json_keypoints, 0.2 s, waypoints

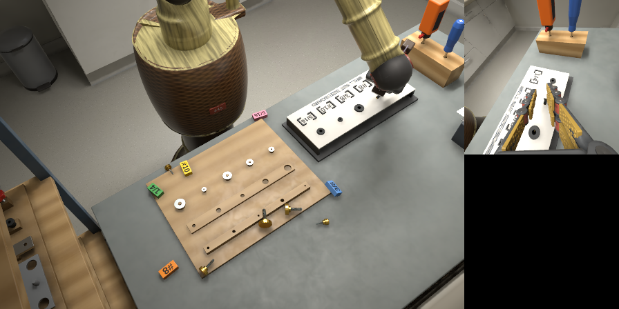R 489 412 108, -45 51 -74, 85 49 -17, 23. Base. Camera 1026 -256 891, -55 19 -81, 45 89 -9
{"arm": {"points": [542.0, 351.1, 196.4, 470.0, 401.6, 111.9, 507.0, 423.0, 104.3]}, "base": [0.0, 0.0, 0.000]}

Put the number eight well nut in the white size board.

{"arm": {"points": [530.4, 367.0, 207.3, 468.0, 406.7, 110.3, 506.6, 424.8, 102.6]}, "base": [0.0, 0.1, 0.000]}
